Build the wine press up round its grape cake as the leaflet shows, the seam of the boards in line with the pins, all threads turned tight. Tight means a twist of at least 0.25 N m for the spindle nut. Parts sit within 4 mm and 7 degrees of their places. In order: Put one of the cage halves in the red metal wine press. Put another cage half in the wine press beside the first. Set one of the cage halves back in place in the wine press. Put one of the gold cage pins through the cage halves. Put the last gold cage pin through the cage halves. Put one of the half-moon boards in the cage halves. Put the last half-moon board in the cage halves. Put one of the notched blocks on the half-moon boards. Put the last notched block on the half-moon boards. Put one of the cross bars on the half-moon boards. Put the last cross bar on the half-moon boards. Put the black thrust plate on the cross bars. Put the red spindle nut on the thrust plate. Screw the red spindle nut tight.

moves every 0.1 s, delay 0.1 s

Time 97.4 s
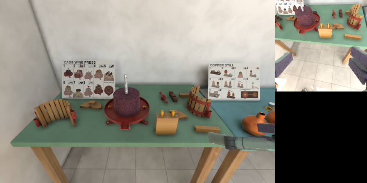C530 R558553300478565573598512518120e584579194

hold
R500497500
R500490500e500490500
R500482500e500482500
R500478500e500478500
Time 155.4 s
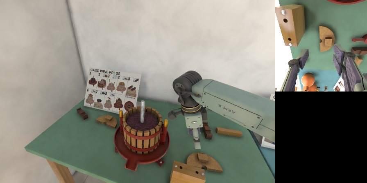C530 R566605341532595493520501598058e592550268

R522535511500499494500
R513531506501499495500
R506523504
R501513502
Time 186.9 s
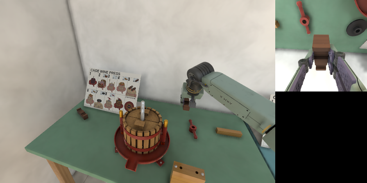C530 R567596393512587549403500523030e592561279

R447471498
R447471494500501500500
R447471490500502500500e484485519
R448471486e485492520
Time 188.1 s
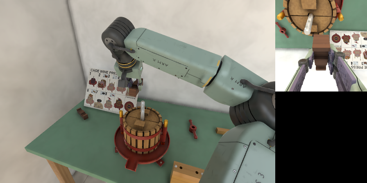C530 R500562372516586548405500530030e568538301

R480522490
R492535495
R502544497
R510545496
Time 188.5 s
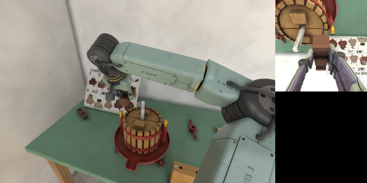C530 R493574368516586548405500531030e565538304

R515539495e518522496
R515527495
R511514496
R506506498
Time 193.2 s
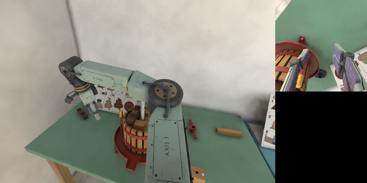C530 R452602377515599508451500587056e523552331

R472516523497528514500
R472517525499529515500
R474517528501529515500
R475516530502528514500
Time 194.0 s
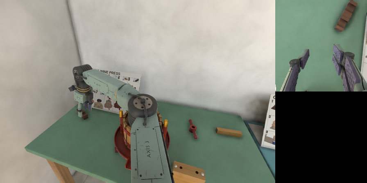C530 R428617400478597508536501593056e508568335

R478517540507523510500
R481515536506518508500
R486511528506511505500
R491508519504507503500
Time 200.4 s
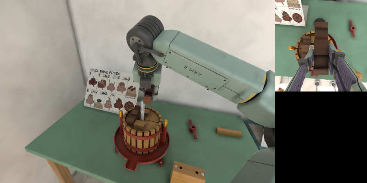C530 R518563360511590543597500474030e580544289

R520520496500504500500
R508534499
R499544501
R491543503
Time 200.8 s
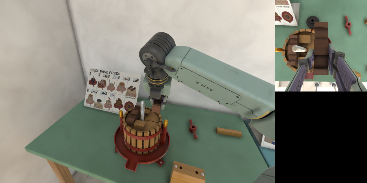C530 R525575358514590542595500470030e586549283

R485538504
R485526504
R488515503500500500500
R494505502
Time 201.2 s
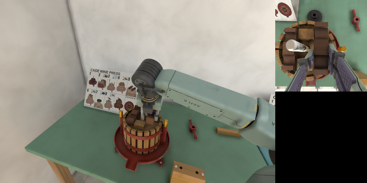C530 R520589360514590542595499470030e586555287

hold
hold
hold
R500501499
R500503499
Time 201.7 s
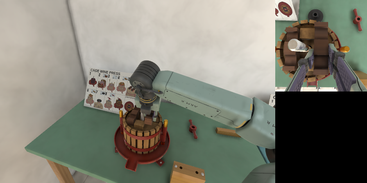C530 R519590360514590542595500469030e585555288

R500505500
R500505500
R500505500
R500504500
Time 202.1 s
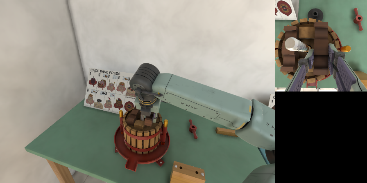C530 R519592360514590542595500469030e586556288

R500504500
R500505500
R500505500
R500504500
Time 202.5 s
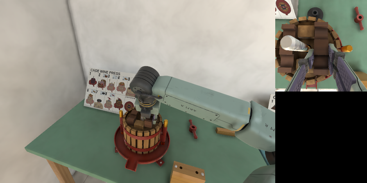C530 R519594360514590542595500470030e586556288

R500504500
R500505500
R500505499
R500504499
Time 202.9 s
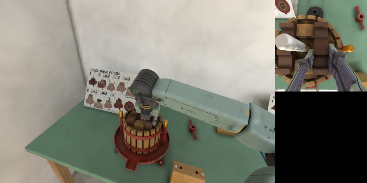C530 R519596360514590542595500469030e586557288

R500502500
R500501500
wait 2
R500501500500500500510
R500501500500500500504
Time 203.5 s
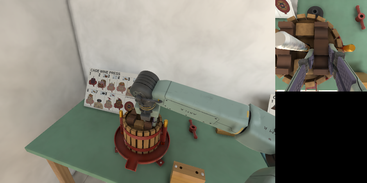C530 R519597360514590542595500469030e587558288

hold
hold
R500497499
R499492498
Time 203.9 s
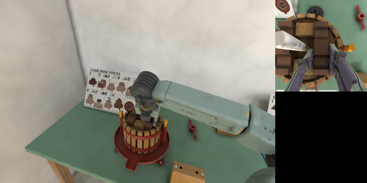C530 R519597360514590542595500469034e587558288

R499486495
R498480492
R504479491
R515484489
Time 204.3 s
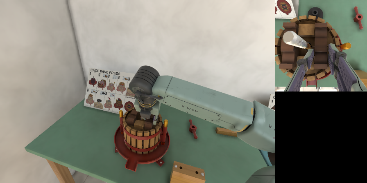C530 R518592358514590542595500469034e586555287

R524493487499500500500
R527501486498498501500
R529507483496494501500
R533513479493489501500e518529468
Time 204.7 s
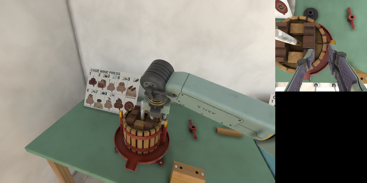C530 R527588352513590541596500471034e591557277

R538518476489483502500e517528461
R541522473486478502500e513519456
R540522473484475500500e508508461
R539522473483473498500e503497469
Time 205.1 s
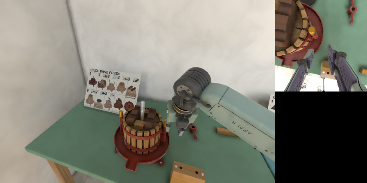C530 R543595342501596529600500495034e598568260

R537521475483473496500e499484476
R535520477484473495500e496474481
R536520476484473493500e494472486
R537519476485473492500e493475491
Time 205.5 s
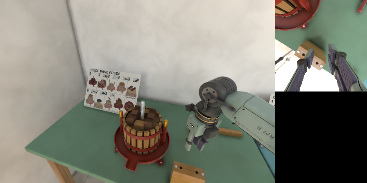C530 R560605331499600504594500535034e599563249

R537520476486473490500e496487492
R538520476487473489500
R540521475488473488500
R541522474490475487500
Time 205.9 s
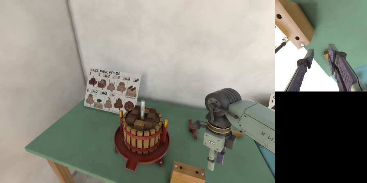C530 R576613320515598485571500570034e597557244

R540521475492478488519
R534518479495484491500
R526514484497489493500
R517509490499493496500
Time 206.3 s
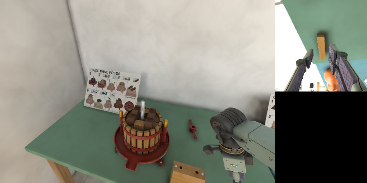C530 R593623309536592481546501589040e596558234

R509505494500497498500
R503502498500499499500
R501501500
hold
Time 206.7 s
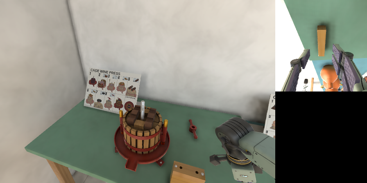C530 R598625306540590482540500592053e596558230

hold
R502505500
R504512499
R506522497
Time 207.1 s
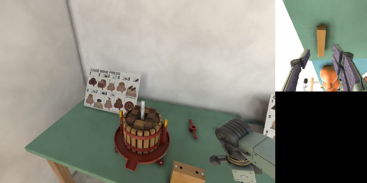C530 R599627306541590482540500592053e596559230

R508528497
R507528497
R506523497501500500491
R505518498
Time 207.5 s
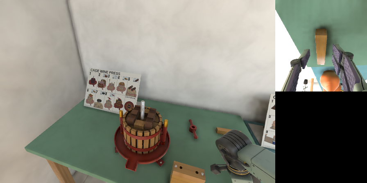C530 R602639305540590482540500592053e597564230

R504513498
R502507499500500500500
hold
hold
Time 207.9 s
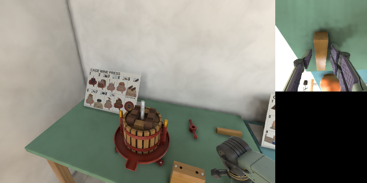C530 R604643304540590483540500592044e598566229

R499500500500500500460
R500500500500500500460
R500500500500500500460
R500500500500500500462
hold
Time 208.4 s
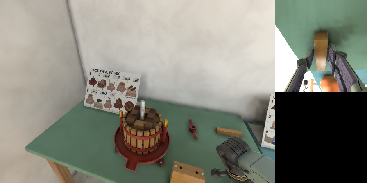C530 R604643304540590483540500592030e598567229

hold
R500499500
R500496500
R500490500
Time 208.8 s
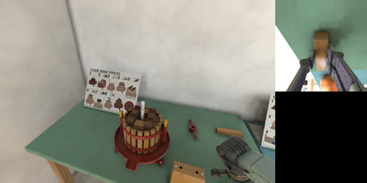C530 R604643304540590483540500592026e598566229

R500483500e499496496
R500478500e498492497
R500481500
R500488500
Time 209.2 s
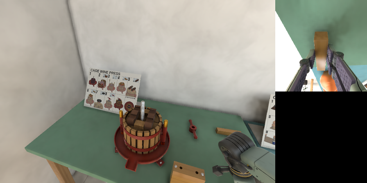C530 R603637304540590483540500592025e597564228

R500495500
hold
hold
hold
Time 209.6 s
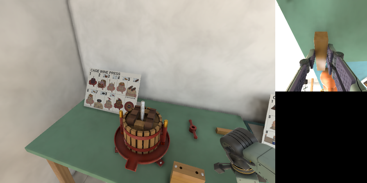C530 R604634304540590483540500592025e596562227

R499495501500502500500
R496489502500504500500
R490482505500509500500
R483476509500514500500
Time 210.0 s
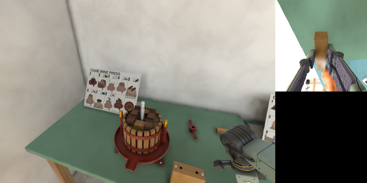C530 R602630305539590481544500590025e596561228

R475474512499521500500e498478532
R469473515499527500500e494469539
R467475516500530500500e494477539
R467477516500531500500e495485535
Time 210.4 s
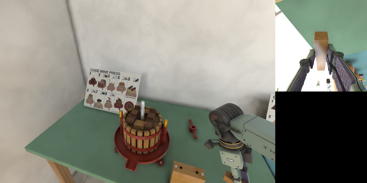C530 R591619310531590469572500570025e595552241

R469480515500531500500
R471482514500531500500
R472483514500532500500
R473484514500532501500
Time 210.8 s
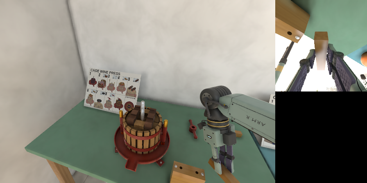C530 R577610317513590458596499529025e593546255

R473485514500532501500e497498514
R474485513500531500500e497498510
R475485513500531500500
R475485513500531500500
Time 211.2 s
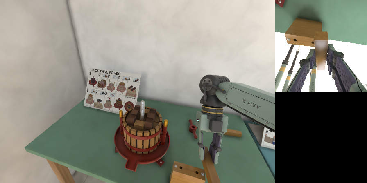C530 R565603323492590457598499481025e591544261

R474485513500531500500e499498501
R475485513500531501500e505509499
R475486514500532501500e506512498
R474485514500532500500e505510497
